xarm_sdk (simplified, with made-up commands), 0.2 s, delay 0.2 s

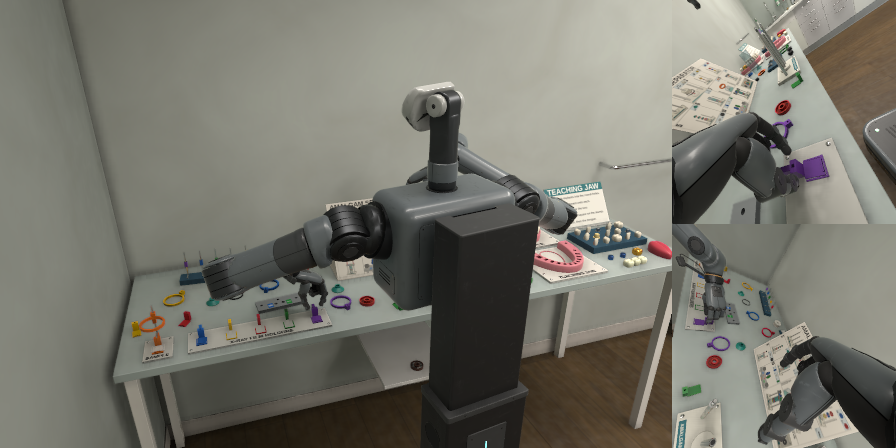R 481 -200 1169, 0 0 -100, 77 64 0, 58, tips 17 -6 124, 28 93 125, 6 44 75, -13 40 67. L 466 187 902, -1 -1 -100, -19 98 -1, 16, tips 17 -23 124, 25 -68 124, 6 -43 75, -13 -40 67. Base. Camera -822 576 1754, 86 -32 -40, -37 -93 -4
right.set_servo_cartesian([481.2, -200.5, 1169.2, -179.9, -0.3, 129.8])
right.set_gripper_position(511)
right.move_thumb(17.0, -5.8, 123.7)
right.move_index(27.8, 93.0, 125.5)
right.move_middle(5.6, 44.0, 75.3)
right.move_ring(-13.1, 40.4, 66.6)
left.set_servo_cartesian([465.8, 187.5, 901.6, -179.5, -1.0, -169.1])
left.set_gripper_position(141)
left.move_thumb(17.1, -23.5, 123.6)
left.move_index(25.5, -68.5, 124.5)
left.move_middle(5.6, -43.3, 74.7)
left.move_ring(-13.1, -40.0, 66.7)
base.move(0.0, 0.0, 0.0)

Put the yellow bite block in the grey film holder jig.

right.set_servo_cartesian([480.8, -200.5, 1169.3, -179.9, -0.3, 129.8])
right.set_gripper_position(312)
right.move_thumb(17.1, 10.1, 124.1)
right.move_index(26.2, 75.8, 125.2)
right.move_middle(5.6, 43.8, 75.6)
right.move_ring(-12.9, 40.1, 67.0)
left.set_servo_cartesian([464.6, 213.6, 961.2, -179.9, -1.1, -166.9])
left.set_gripper_position(142)
left.move_thumb(16.8, -22.8, 123.6)
left.move_index(25.8, -68.0, 124.5)
left.move_middle(5.6, -43.5, 74.0)
left.move_ring(-13.2, -40.0, 66.1)
